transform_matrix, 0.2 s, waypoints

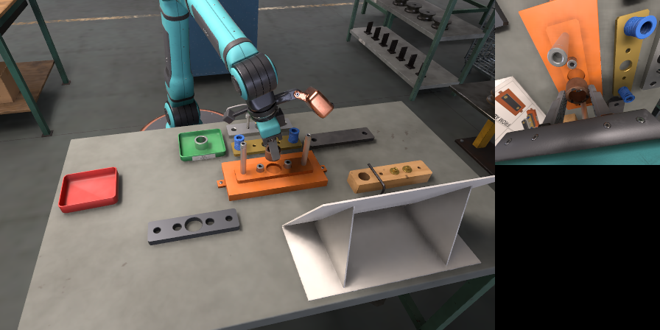R 618 407 108, -7 24 -97, -96 -29 0, 41. Camera 1274 381 668, -72 -5 -69, -8 100 1
matrix: 0.277 -0.958 -0.074 0.618 -0.926 -0.286 0.244 0.407 -0.255 0.001 -0.967 0.108; gripper: 0.041

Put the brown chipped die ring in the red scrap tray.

matrix: 0.277 -0.958 -0.075 0.628 -0.926 -0.287 0.244 0.364 -0.256 0.002 -0.967 0.169; gripper: 0.031
